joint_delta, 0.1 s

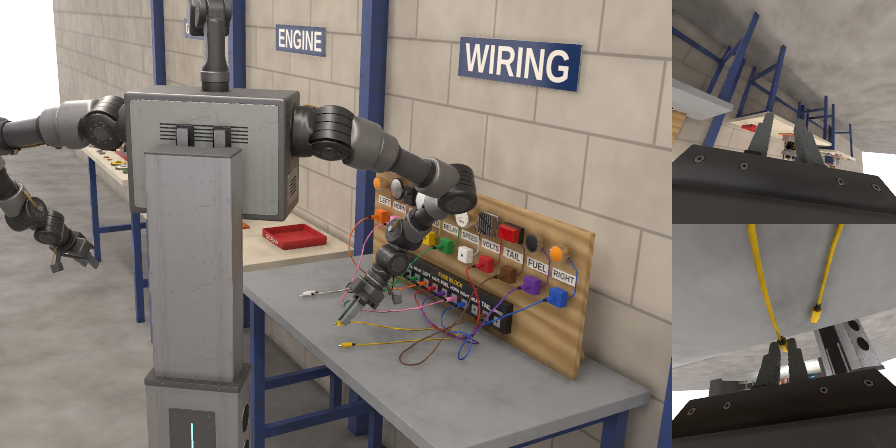R joints 52 54 -104 95 -42 16 5, 298 -277 58, -31 58 -76, -88 -48 0, 12. L joints 19 84 -84 110 20 -14 70, 383 487 137, 69 -18 -71, 26 97 0, 30. Torso joints 936. Base. Camera -1596 -484 865, 95 12 -27, 13 -99 3

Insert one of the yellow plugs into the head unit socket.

R496540519521550527556489 L500499500499501500500500 T501 B500500500
